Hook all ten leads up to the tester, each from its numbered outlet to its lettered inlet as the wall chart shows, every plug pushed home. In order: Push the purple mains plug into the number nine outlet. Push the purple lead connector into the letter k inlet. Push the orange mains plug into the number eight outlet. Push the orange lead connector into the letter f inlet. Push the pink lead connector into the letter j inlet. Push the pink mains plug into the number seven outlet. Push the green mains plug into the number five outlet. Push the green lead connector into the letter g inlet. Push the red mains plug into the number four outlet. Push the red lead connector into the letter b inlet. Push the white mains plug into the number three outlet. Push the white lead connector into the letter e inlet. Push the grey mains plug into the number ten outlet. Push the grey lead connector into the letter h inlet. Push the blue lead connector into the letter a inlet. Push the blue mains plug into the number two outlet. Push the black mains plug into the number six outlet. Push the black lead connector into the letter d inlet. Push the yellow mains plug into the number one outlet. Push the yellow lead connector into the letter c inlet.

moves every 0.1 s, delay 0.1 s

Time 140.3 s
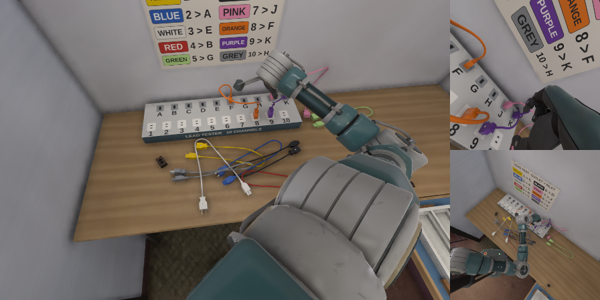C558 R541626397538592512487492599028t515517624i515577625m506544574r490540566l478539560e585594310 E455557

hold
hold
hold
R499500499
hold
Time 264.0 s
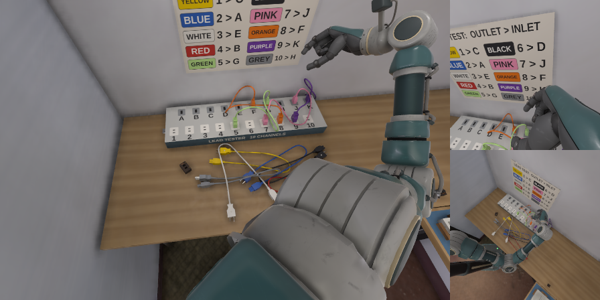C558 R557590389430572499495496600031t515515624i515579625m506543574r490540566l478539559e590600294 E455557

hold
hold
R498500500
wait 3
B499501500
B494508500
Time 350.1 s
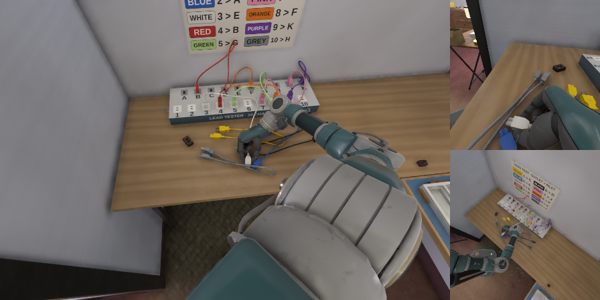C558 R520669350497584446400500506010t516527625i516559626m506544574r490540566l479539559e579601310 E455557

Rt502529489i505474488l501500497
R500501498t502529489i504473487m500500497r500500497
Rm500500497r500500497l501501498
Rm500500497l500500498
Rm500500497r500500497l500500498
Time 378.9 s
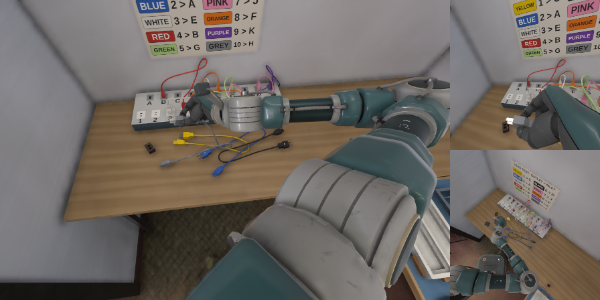C558 R469611350427568489486500599002t512534625i516557626m507545563r490543556l478542550e589568321 E455557

R509468499502489496500
R510462498503486494500
R510454497504482491500e504498496
R510448495505478489500e497498504
R509445493506476488500e493492512
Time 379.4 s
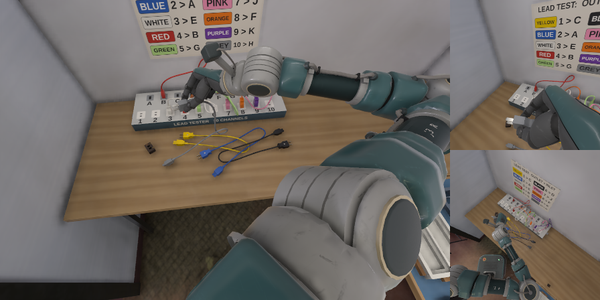C558 R475593349438575476463500593002t512534625i516557626m507545563r490543556l478542550e593565317 E455557

R509445492508475488500e489483517
R508445491509475488500
R509445491510475489500
R509445491510475490500
R510445491511476490500
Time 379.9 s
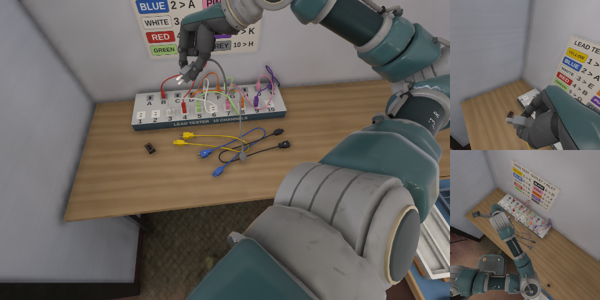C558 R481566346468589467427499569002t512534625i516557626m507545563r490543556l478542550e587556325 E455557

R510445490512476491500
R510446489513475493500
R510447490513476494500
R507462492510483496500
R503482495505492498500
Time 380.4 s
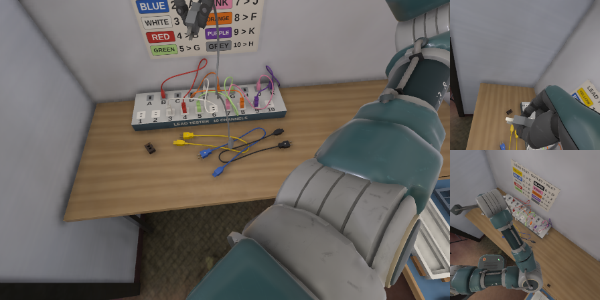C558 R487538342493598479405500531002t512534625i516557626m507545563r490543556l478542550e579537331 E455557

hold
hold
hold
hold
hold
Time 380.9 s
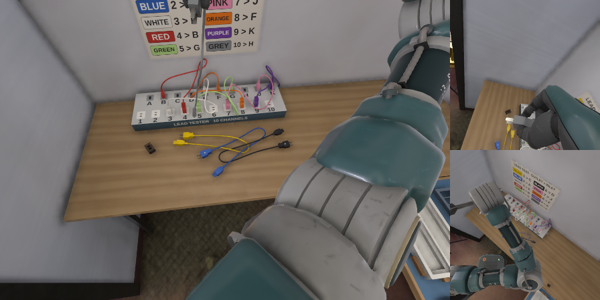C558 R488533341496598483403500525002t512534625i516557626m507545563r490543556l478542550e578534332 E455557

R499500497
hold
hold
hold
hold
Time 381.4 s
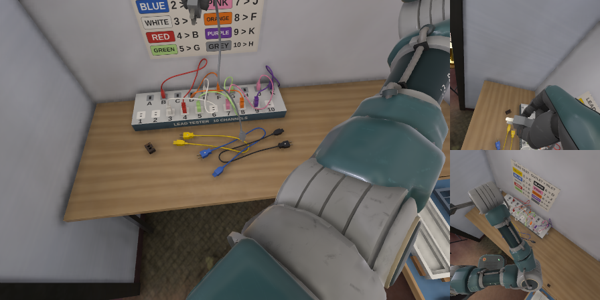C558 R488534341496598483403500525002t512534625i516557626m507545563r490543556l478542550e578534332 E455557

hold
hold
hold
hold
hold
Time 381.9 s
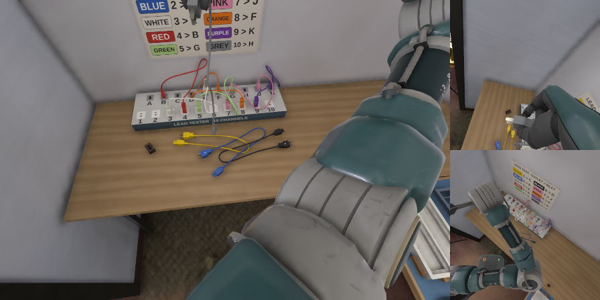C558 R488534341496598483403500525002t512534625i516557626m507545563r490543556l478542550e578534332 E455557

hold
hold
hold
hold
hold
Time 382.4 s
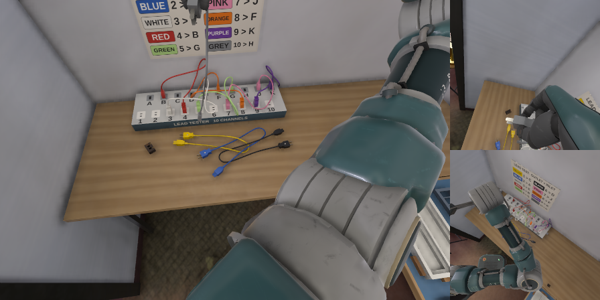C558 R488534341496598483403500525002t512534625i516557626m507545563r490543556l478542550e578534332 E455557

hold
hold
hold
hold
hold
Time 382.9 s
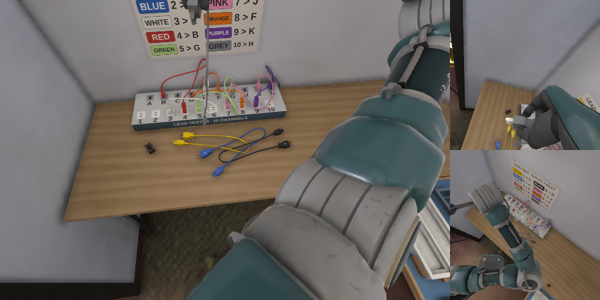C558 R488534341496598483403500525002t512534625i516557626m507545563r490543556l478542550e578534332 E455557

hold
hold
hold
hold
hold
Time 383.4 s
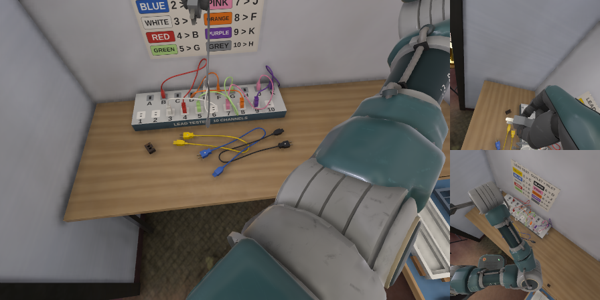C558 R488534341496598483403500525002t512534625i516557626m507545563r490543556l478542550e578534332 E455557

hold
hold
hold
hold
hold
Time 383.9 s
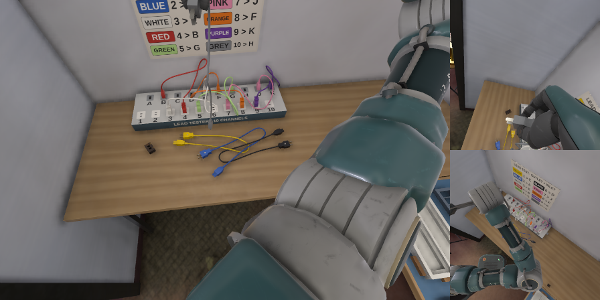C558 R488534341496598483403500525002t512534625i516557626m507545563r490543556l478542550e578534332 E455557

hold
hold
hold
hold
hold
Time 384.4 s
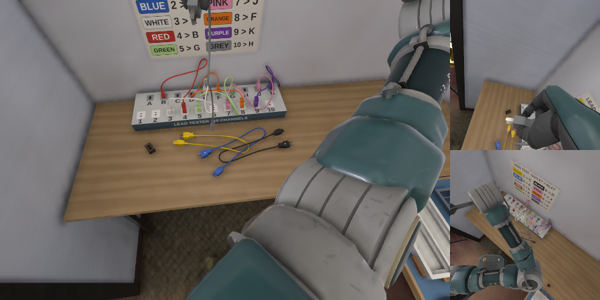C558 R488534341496598483403500525002t512534625i516557626m507545563r490543556l478542550e578534332 E455557

hold
hold
hold
hold
hold
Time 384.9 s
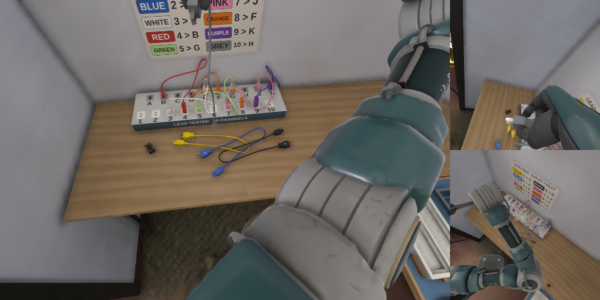C558 R488534341496598483403500525002t512534625i516557626m507545563r490543556l478542550e578534332 E455557

hold
hold
hold
hold
hold
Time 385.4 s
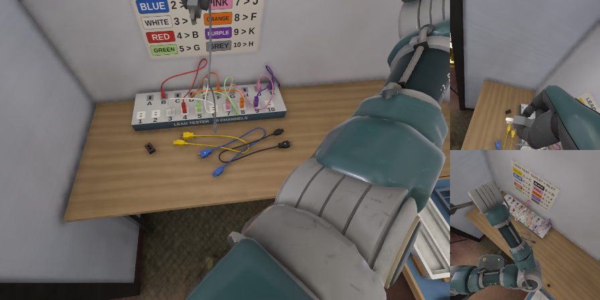C558 R488534341496598483403500525002t512534625i516557626m507545563r490543556l478542550e578534332 E455557

hold
hold
hold
hold
hold
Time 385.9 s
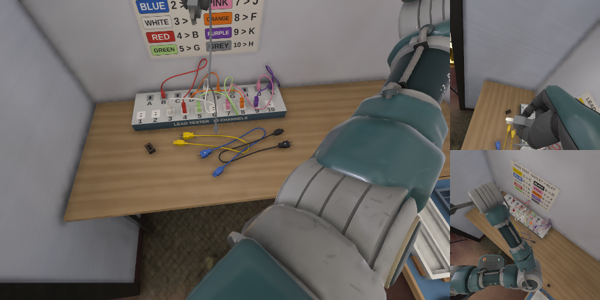C558 R488534341496598483403500525002t512534625i516557626m507545563r490543556l478542550e578534332 E455557

hold
hold
hold
hold
hold
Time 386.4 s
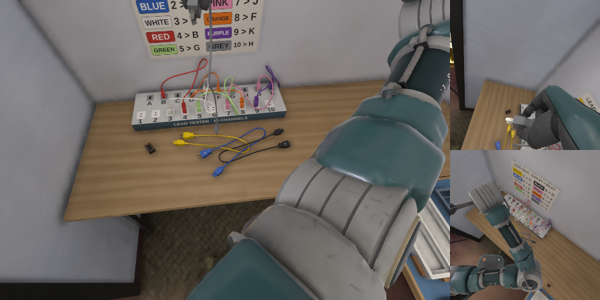C558 R488534341496598483403500525002t512534625i516557626m507545563r490543556l478542550e578534332 E455557

hold
hold
hold
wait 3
R522498485498502501500
R544499472496504501500
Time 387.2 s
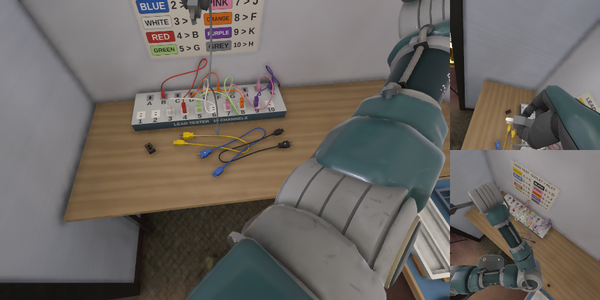C558 R488534341496598483403500525002t512534625i516557626m507545563r490543556l478542550e578534332 E455557

R553505468496502502500
R547514472497499501500
R534529480500493499500e515546485
R523543487503487498500
R517553493505482498500
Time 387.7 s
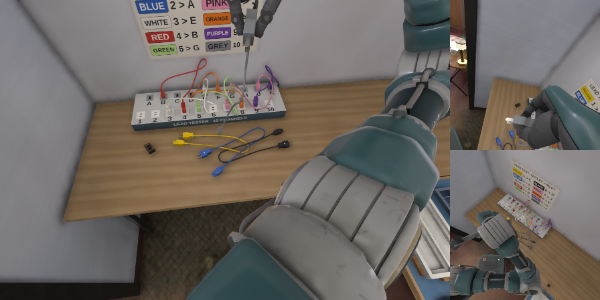C558 R509539329494597479403499524002t512534625i516557626m507545563r490543556l478542550e586555326 E455557

R514557497506480499500
R513560500507480500500
R513560503509482500500
R515557509511486501500e506541464
R519553515513490502500e510533457
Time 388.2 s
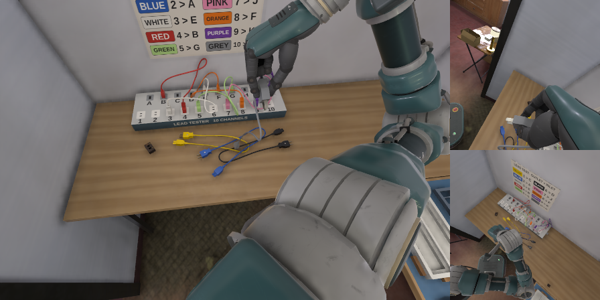C558 R518569329500599489400499491002t512534625i516557626m507545563r490543556l478542550e591579314 E455557

R523550522516495502500e513525452
R526546528518499503500e509524453
R528544533520501504500e501528455
R529543535521502504500e494532457
R529543536521503504500e489531461
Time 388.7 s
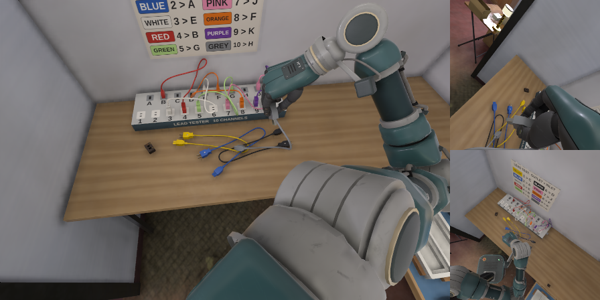C558 R530595343495599516402498483002t512534625i516557626m507545563r490543556l478542550e595594291 E455557

R529543537520504504500
R529543537520504504500
R528542538521503504500
R527542538521503504500
R525540539519503503500
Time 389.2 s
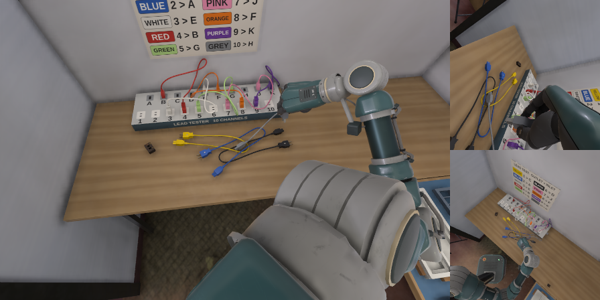C558 R545618363489587549401495487002t512534625i516557626m507545563r490543556l478542550e588609274 E455557

R521536541517503503500
R516531543514503502500
R509524546510502502500
R503517547507501501500
R498512548
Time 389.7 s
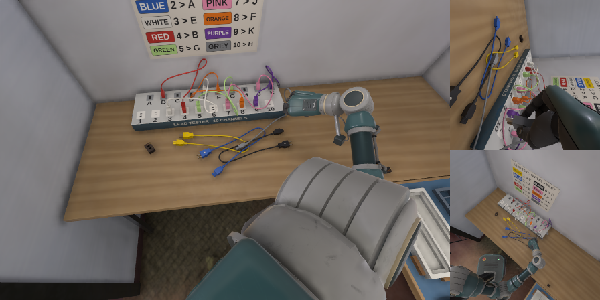C558 R555636385488570570401493490002t512534625i516557626m507545563r490543556l478542550e578617278 E455557

R496510545
R495510539
R496513530501501500500
R497516522
R497517515
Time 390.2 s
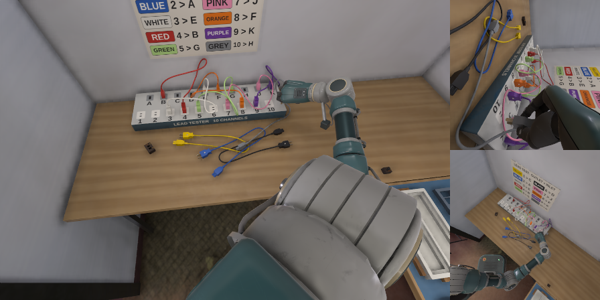C558 R553644406488568572401493490002t512534625i516557626m507545563r490543556l478542550e573615296 E455557

R498511508
hold
hold
hold
hold
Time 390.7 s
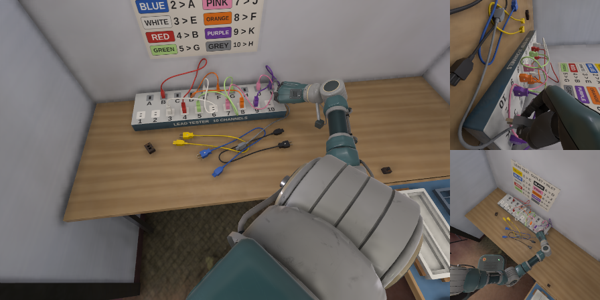C558 R552649411488568573401493490002t512534625i516557626m507545563r490543556l478542550e570614301 E455557

hold
R500499499
R500498499
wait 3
R495506499503501506500
R491512498505502512500
